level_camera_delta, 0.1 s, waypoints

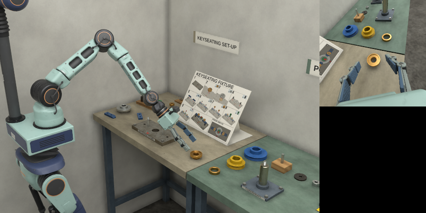R 136 914 1714, 65 71 -26, -36 0 -93, 89. Base. Camera 988, 0 39 92, 100 1 0

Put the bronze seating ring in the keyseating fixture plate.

R503511499500501500501 B500500500
